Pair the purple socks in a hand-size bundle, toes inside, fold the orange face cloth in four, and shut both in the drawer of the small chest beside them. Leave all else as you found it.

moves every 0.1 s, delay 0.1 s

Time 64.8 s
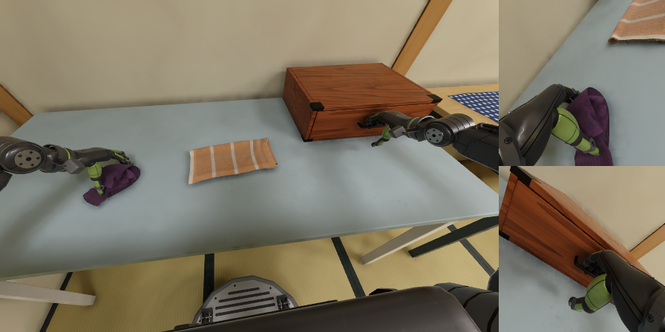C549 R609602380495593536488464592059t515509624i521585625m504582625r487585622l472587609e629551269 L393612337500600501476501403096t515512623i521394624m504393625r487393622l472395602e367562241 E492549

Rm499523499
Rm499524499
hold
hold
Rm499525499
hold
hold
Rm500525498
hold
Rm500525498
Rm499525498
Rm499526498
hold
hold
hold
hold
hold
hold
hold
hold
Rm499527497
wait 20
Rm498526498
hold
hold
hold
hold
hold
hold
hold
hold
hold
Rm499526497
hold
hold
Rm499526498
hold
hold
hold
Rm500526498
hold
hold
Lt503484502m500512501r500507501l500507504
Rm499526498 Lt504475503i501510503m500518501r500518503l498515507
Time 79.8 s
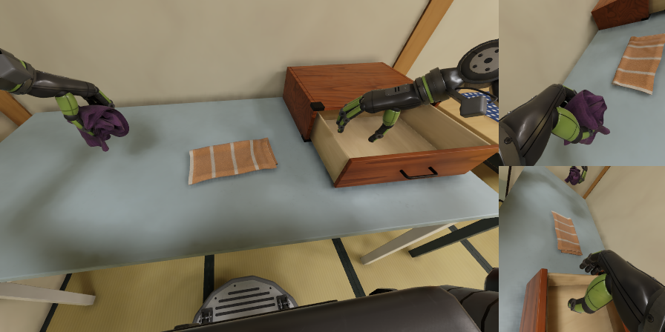C549 R569575347492599511407488535067t515506624i521587625m504588625r487588622l473589609e628548272 L407566342500600500463500407037t520480625i521428625m504428625r487428622l473426609e372552258 E492549

R455507509498483497500e479489540
R453507509498483497500e475491541
R451511508498484497500e470494543
R450513508499486497500e468497540
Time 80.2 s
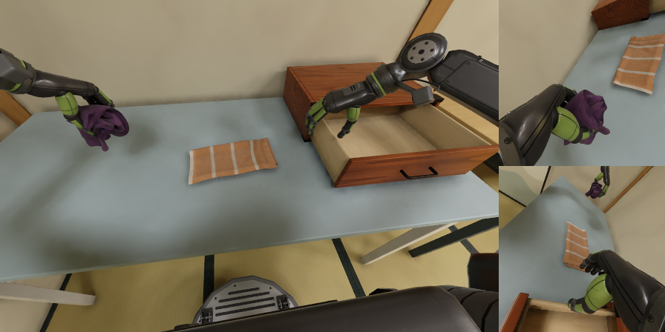C549 R550578351494600505401493510067t515506624i521587625m504588625r487588622l473589609e619543289 L407566342500600500463500407037t520480625i521428625m504428625r487428622l473426609e372552258 E492549

R450514507499487498500e466498537
R451516507499489498500e465499533
R452518507499492499500
R452520506499493499500
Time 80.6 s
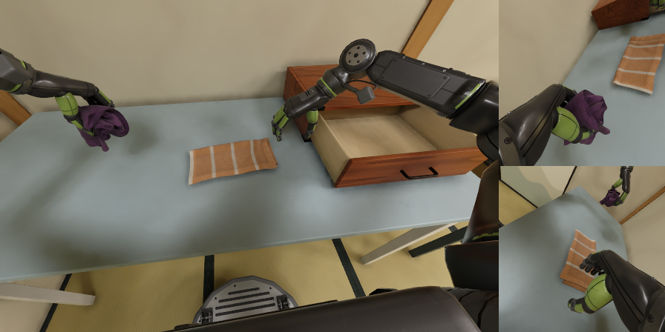C549 R528584354497600502401498490067t515506624i521587625m504588625r487588622l473589609e604542305 L407566342500600500463500407037t520480625i521428625m504428625r487428622l473426609e372552257 E492549

R453520506500495499500
R453521506500496499500e461505522
R454522506500496500500
R455521505500496500500
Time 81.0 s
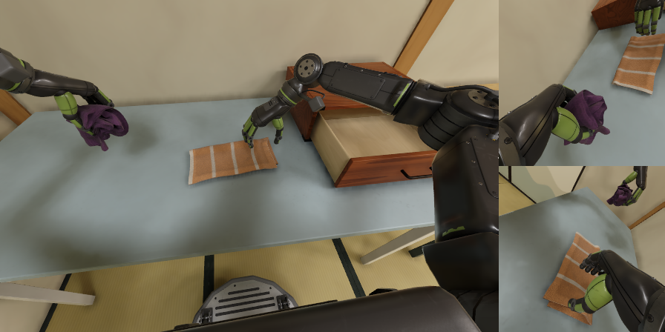C549 R507593357499600500402499482067t515506624i521587625m504588625r487588622l473589609e587544316 L407565342500600500463500407037t520480625i521428625m504428625r487428622l473426609e372552257 E492549

R458520505500496500500
R465515504501497500500
R475511503501498500500
R486506501e483502504
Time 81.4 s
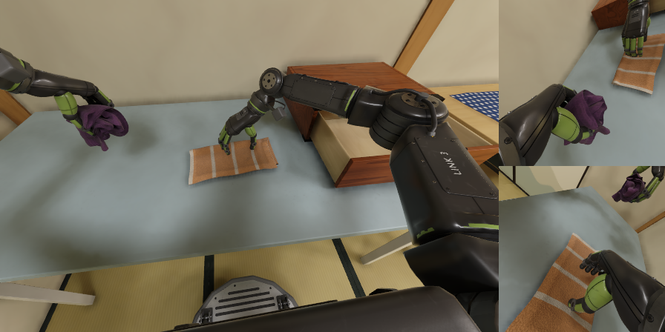C549 R489602359500600500403500476067t515506624i521587625m504588625r487588622l473589609e570549322 L407566342500600500463500407037t520480625i521428625m504428625r487428622l473426609e372552257 E492549

R495502500500499500500
hold
hold
hold
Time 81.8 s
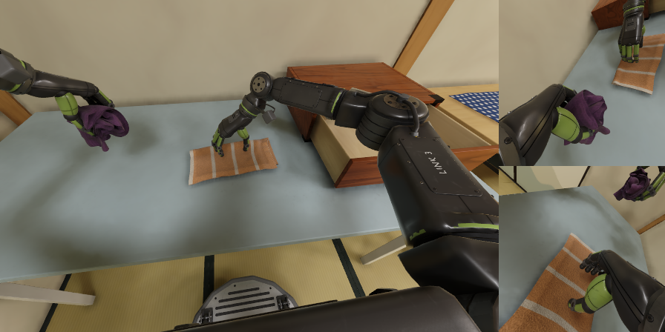C549 R485604360500600500403500475067t515506624i521587625m504588625r487588622l473589609e566550323 L407566342500600500463500407037t520480625i521428625m504428625r487428622l473426609e372552257 E492549

hold
hold
R502499499
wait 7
R501498500
hold
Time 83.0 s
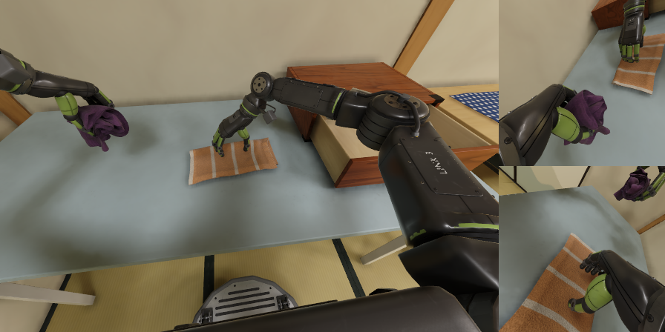C549 R486604359500600500403500475067t515506624i521587625m504588625r487588622l473589609e566550323 L407566342500600500463500407037t520480625i521428625m504428625r487428622l473426609e372552257 E492549

hold
R501499499
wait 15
R501506498t500505500i500495500m500495500r500495500l500498500
R501513498l500497500
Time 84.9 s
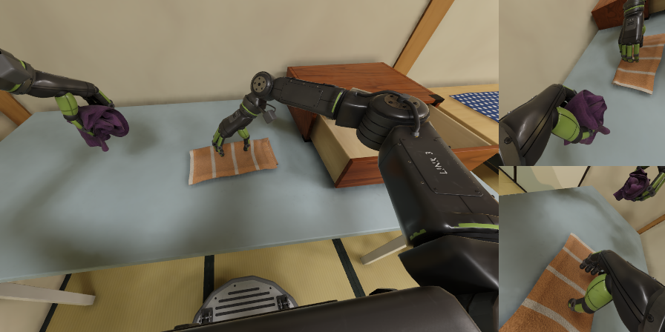C549 R486604360500600500403500475066t515506624i521587625m504588625r487588622l473589609e566550323 L407566342500600500463500407037t520480625i521428625m504428625r487428622l473426609e372552257 E492549

R501516498t500505500i500495500m500495500r500495500l500498500
R500515499t500505500i500495500m500495500r500495500l499501499
R500512499i500495500m500495500r500495500l499503498
R501508499t500504500i500495500m500495500r500495500l499503498
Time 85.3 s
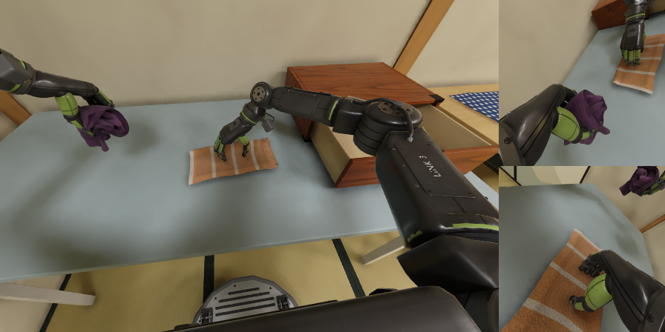C549 R485611359500600500403500475054t515512624i521581625m504582625r487582622l474582611e566554323 L407566342500600500463500407037t520480625i521428625m504428625r487428622l473426609e372552257 E492549

R502506499t500504500i500495500m500495500r500495500l499508498
Ri500495500r500495500
Rt500505500i500495500m500496500r500495500
R503506499t501500500i500495500m500496500r500495500
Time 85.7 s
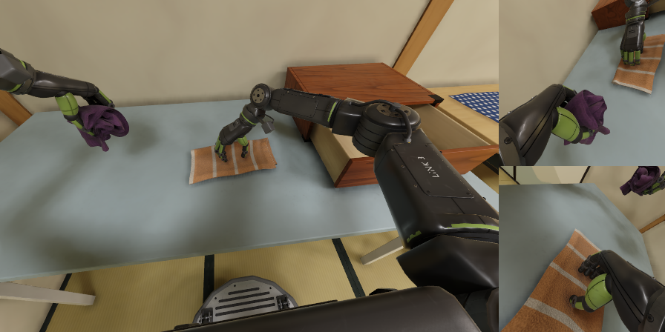C549 R485611360500600500403500475049t515513624i521576625m504577625r488576622l473589609e566555323 L407566342500600500463500407037t520480625i521428625m504428625r487428622l473426609e372552258 E492549

Ri500495500m500496500r500495500
Ri500495500m500496501r500495500
Ri500495500m500496501r500495500
Ri500495500m500496500r500495500
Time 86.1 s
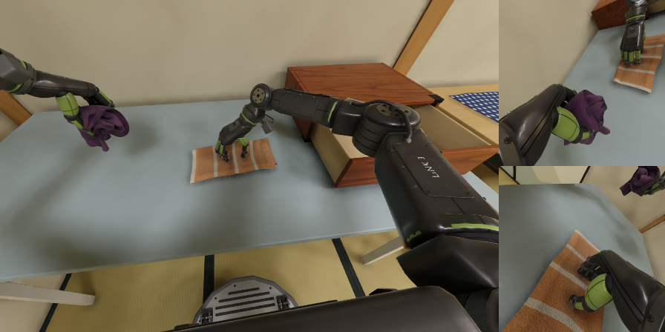C549 R485611360499600500403500475045t515513624i521572625m504573625r488570622l473590609e566555323 L407566342500600500463500407037t520480625i521428625m504428625r487428622l473426609e372552258 E492549

Ri500495500m500495500r500495500
Ri500495500m500495500r500495500
Ri500495500m500496500r500495500
Ri500495500m500496500r500495500
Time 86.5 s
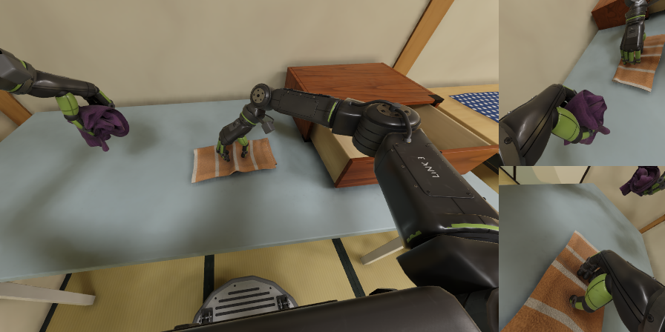C549 R485611360499600500403499475040t515513624i521567625m504567625r488564622l472590609e566555323 L407566342500600500463500407037t520480625i521428625m504428625r487428622l473426609e372552258 E492549

Ri500494500m500496500r500494500
Ri500494500m500496501r500494500
Ri500494500m500496501r500494500
Ri500494499m500496500r500494500
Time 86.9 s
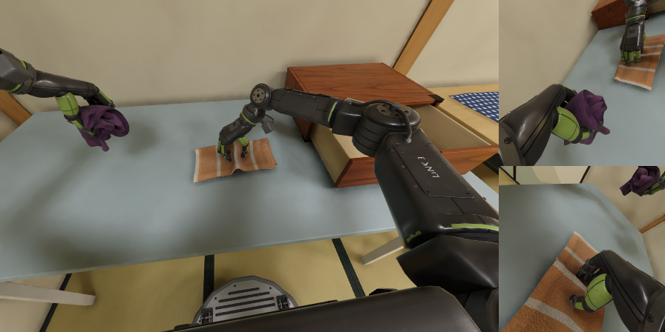C549 R485611360499600500403500475034t515513624i521562626m504563625r488558622l472590609e566555323 L407566342500600500463500407037t520480625i521428625m504428625r487428622l473426609e372552258 E492549

Ri500494500m500495500r500494499
Ri500494500m500495500r500494499
Ri500495500r500494500
Ri500494499m500496500
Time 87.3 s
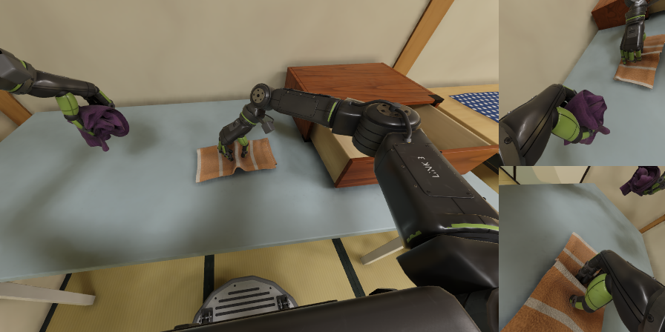C549 R485611360500600500403500475028t515513624i521555626m504556625r488551621l472590609e566555323 L407566342500600500463500407037t520480625i521428625m504428625r487428622l473426609e372552258 E492549

Ri500494499m500496500r500497500
Rm500496500
Ri500496499m500496501
Rm500496501
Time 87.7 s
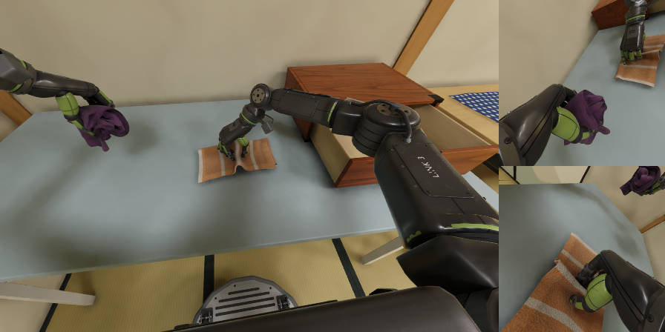C549 R485612360500600500403500475023t515513624i521549625m504552625r488547622l472590609e566555323 L407566342500600500463500407037t520480625i521428625m504428625r487428622l473426609e372552258 E492549

Rm500496500
Rt501514499i499498499m500499499
Rt502530494i499490496m501496497l500499500
Rt504544486i498483491m501492495l500498501
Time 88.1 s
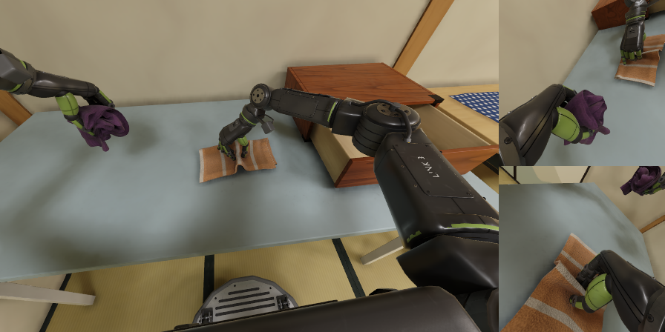C549 R485612360500600500403500475017t515515624i521546624m504548624r488547622l472590609e566555323 L407566342500600500463500407037t520480625i521428625m504428625r487428622l473426609e372552258 E492549

Rt504543484i497481490m501490495
Rm501489495l500498501
Rt504538484i497481489m501489495
Rt505541483m502489495l501500500
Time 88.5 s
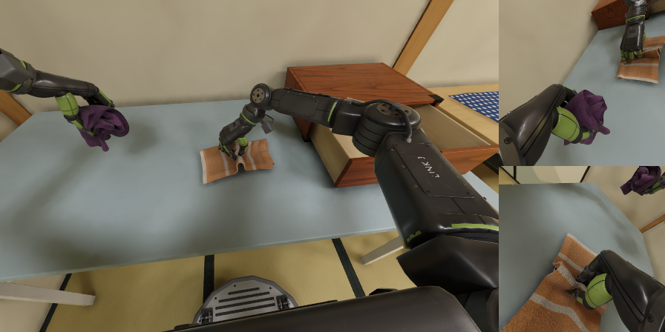C549 R485611360500600500403500475005t515526623i521545624m503546624r488546621l472588610e566555323 L407566342500600500463500407037t520480625i521428625m504428625r487428622l473426609e372552258 E492549

Rt505541482
Ri497480489
hold
Rt505541482
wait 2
R502498498
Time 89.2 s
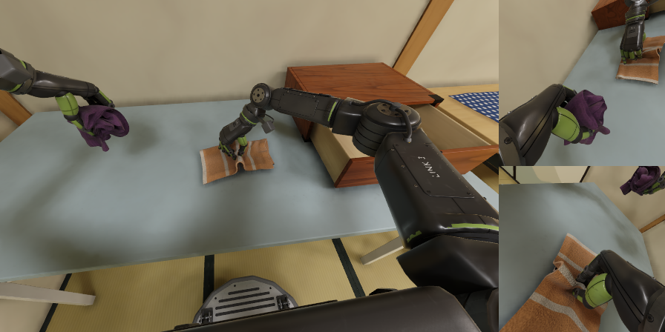C549 R485611360500600500403500475004t515527624i521545624m504546625r488546621l473588610e566555323 L407566342500600500463500407037t520480625i521428625m504428625r487428622l473426609e372552258 E492549

R502488498e502490500
R502473499t505541481
R501459499
R501451499t505541481
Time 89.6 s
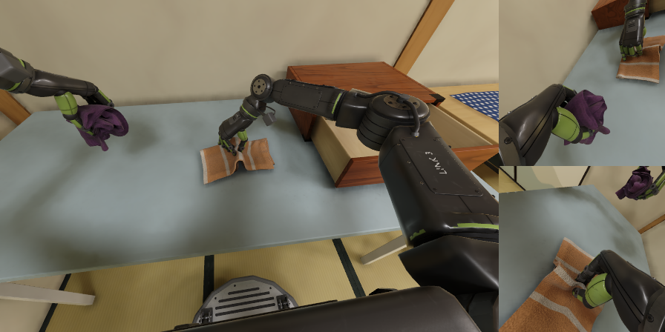C549 R486603359500600500403500475004t515527624i521546624m504547625r488547621l473588610e566550322 L407565342500600500463500407037t520480625i521428625m504428625r487428622l473426609e372552257 E492549

R501451499e498475498
R501450499e496474498
R502451499e496477497
R506451499e498479496
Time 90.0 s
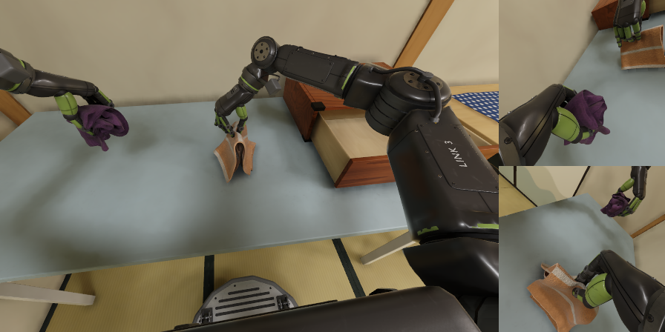C549 R486583359500600500403500475004t515527624i521546624m504547625r488547621l473588610e566540322 L407566342500600500463500407037t520480625i521428625m504428625r487428622l473426609e372552257 E492549

R511451500500501500500e500477495
R519453500e504477494
R527455501500501500500
R534460501500502500500
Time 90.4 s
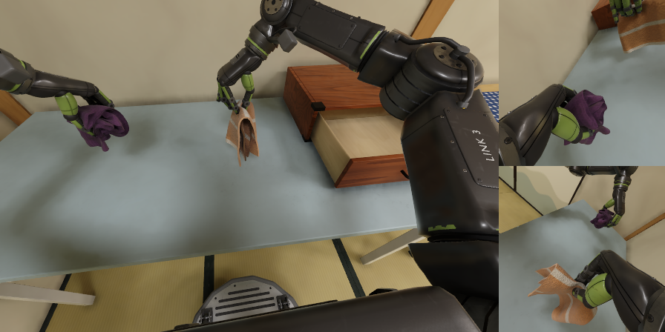C549 R491563359500600500403500476004t515527624i521546624m504547625r488547622l473588610e567531320 L407566342500600500463500407037t520480625i521428625m504428625r487428622l473426609e372552257 E492549

R539464501500502500500
R542469501500502500500
R544473501500502500500e519489491
R545480502500502500500e520492490
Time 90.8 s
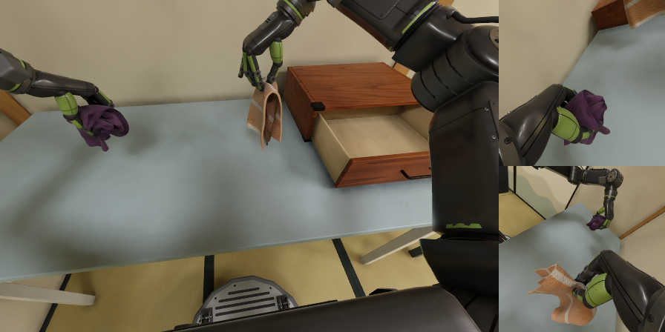C549 R505550360500600500402500478004t515527624i521546624m504547625r488547622l473588610e575525316 L407566342500600500463500407037t520480625i521428625m504428625r487428622l473426609e372552257 E492549

R546484502500502500500e520496491
R546489501e520499491
R546493501500502499500
R545497501
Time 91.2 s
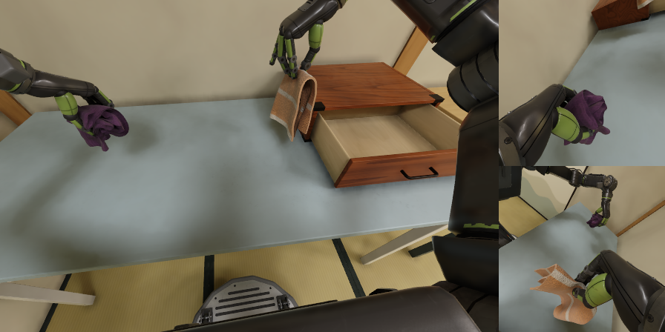C549 R527543362499600500402499481004t515527624i521546624m504547625r488547622l473588610e584523312 L407566342500600500463500407037t520480625i521428625m504428625r487428622l473426609e372552257 E492549

R544498502500502500500
R543499502
R541499501500501500500e512500493
R533499500500501499500
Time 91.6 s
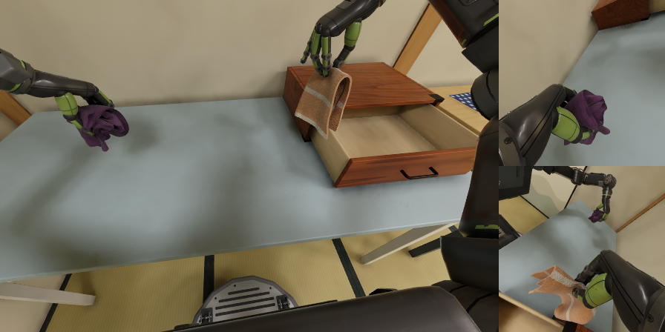C549 R546542363499600500401499484004t515527624i521546624m504547626r488547622l473588610e592525309 L407566342500600500463500407037t520480625i521428625m504428625r487428622l473426609e372552257 E492549

R523498500500501499500
R511499500
hold
R500499499
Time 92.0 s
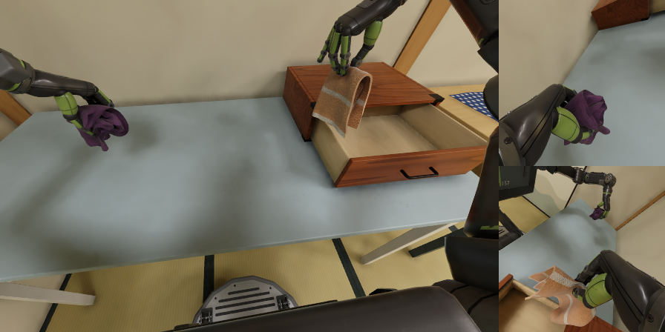C549 R554542364500600500401500485004t515527624i521546624m504547626r488547622l473588610e595525307 L407565342500600500463500407037t520480625i521428625m504428625r487428622l473426609e372552258 E492549

hold
hold
hold
R499499498
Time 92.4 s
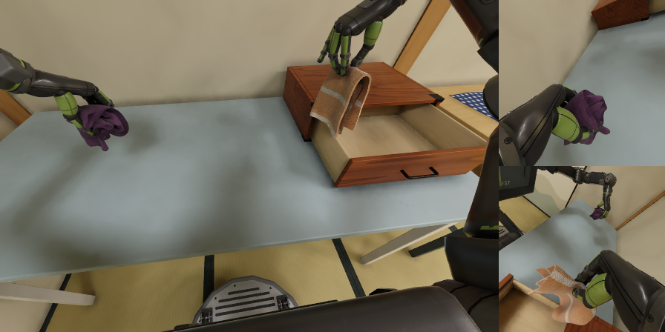C549 R554542364500600500401500485004t515527624i521546624m504547626r488547622l473588610e595525307 L407566342500600500463500407037t520480625i521428625m504428625r487428622l473426609e372552257 E492549

hold
hold
hold
hold
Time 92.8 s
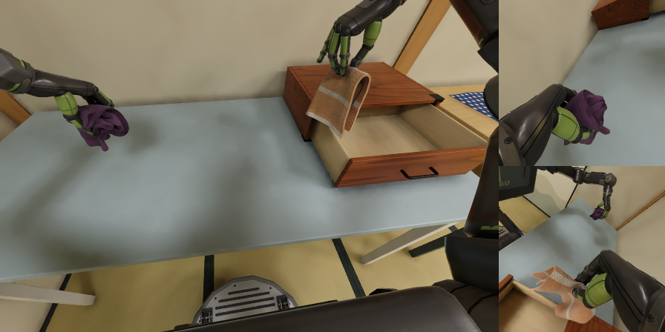C549 R554542363500600500401500485004t515527624i521546624m504547626r488547622l473588610e595525307 L407566342500600500463500407037t520480625i521428625m504428625r487428622l473426609e372552257 E492549

hold
hold
hold
hold
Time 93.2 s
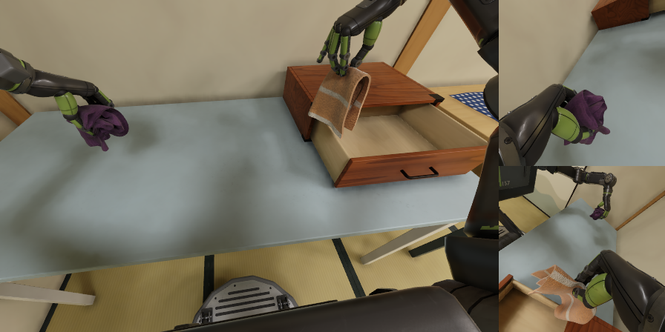C549 R554542363500600500401500485004t515527624i521546624m504547626r488547622l473588610e595525307 L407566342500600500463500407037t520480625i521428625m504428625r487428622l473426609e372552257 E492549

hold
hold
hold
hold
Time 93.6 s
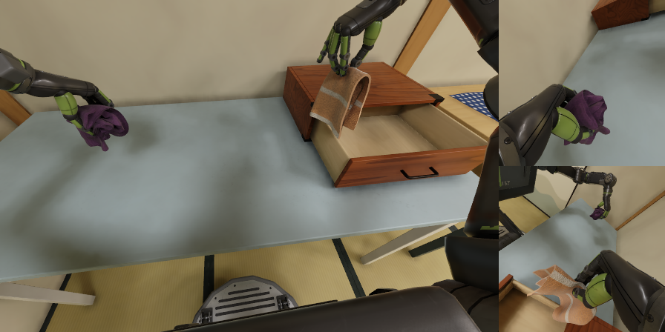C549 R554542363500600500401500485004t515527624i521546624m504547626r488547622l473588610e595525307 L407566342500600500463500407037t520480625i521428625m504428625r487428622l473426609e372552257 E492549

hold
hold
hold
hold
